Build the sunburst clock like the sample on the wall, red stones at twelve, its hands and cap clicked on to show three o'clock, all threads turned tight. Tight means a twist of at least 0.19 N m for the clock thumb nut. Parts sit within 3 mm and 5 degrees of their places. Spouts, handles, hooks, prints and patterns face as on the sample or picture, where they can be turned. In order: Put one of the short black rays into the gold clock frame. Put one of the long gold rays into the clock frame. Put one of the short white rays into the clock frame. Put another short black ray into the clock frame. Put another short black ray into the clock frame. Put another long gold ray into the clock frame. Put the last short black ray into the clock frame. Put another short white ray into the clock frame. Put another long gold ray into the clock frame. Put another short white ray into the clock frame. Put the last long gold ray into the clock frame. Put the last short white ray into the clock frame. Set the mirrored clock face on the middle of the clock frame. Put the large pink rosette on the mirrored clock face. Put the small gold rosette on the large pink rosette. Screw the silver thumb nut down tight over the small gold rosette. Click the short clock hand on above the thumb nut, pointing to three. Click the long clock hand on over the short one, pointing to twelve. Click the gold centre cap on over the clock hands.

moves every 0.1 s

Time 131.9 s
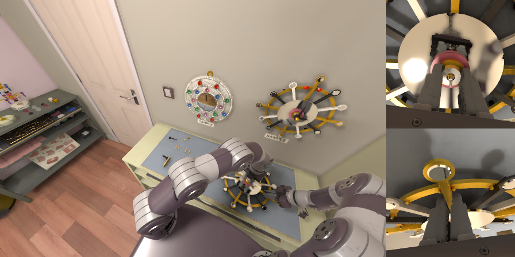C545 R606693314458582538433500426008e608581275 L586687331501600500565500424025e537587308

L499500500500499500513
hold
hold
hold
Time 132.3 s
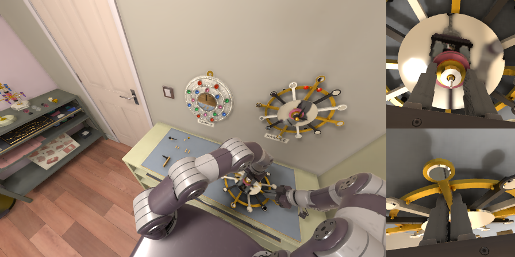C545 R606693314458582538433500426008e608581275 L586688331500600500565500424038e537587308

L499498499500496500500
L499498499500476500500
L499499500500454500500
L499499500500444500500
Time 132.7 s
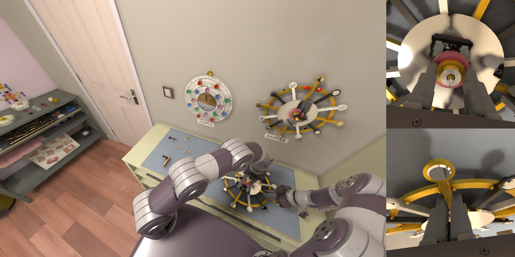C545 R606693314458582538433500426008e608581275 L586688331500600500592500461038e537587308

L499499500500442500500
L499498499500442500500
L499498499500443500500
L499499499500443500500
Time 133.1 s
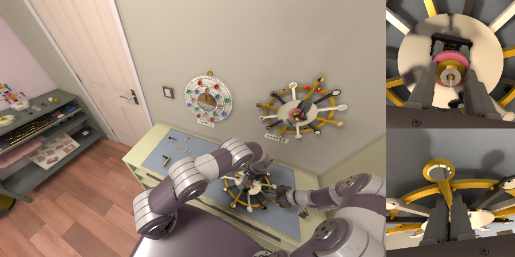C545 R606693314458582538433500426008e608581275 L586687331500600500589500545038e537587308

L499499500500442500500
L499499500500442500500
L499499500500442500500
L498499499500442500500
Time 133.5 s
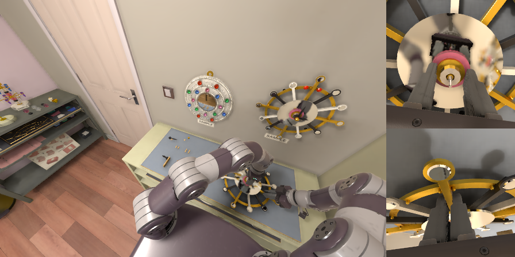C545 R606693314458582538433500426008e608581275 L586688331501600500522500598038e537587308

L498499499500442500500
L499499499500442500500
L499499500500442500500
L499499500500443500500
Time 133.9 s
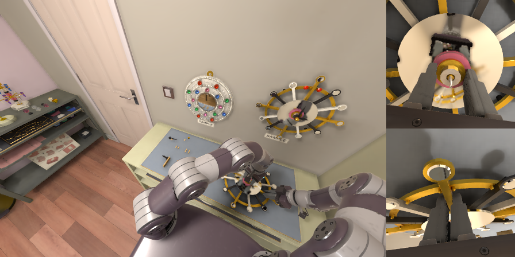C545 R606693314458582538433500426008e608581275 L586688331500600500431500572038e537586308

L499499500500443500500
L499499499500442500500
L499499499500442500500
L499499499500442499500
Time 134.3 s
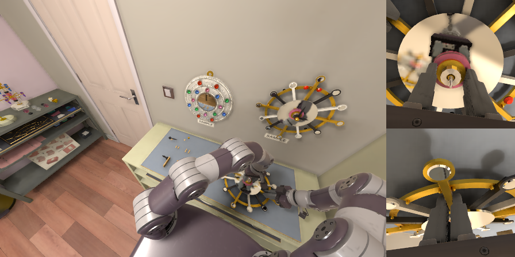C545 R606693314458582538433500426008e608581275 L586688331500600500400500505038e537587308

L499499500500442499500
L498499500500443500500
L499499500500443500500
L499499499500442500500
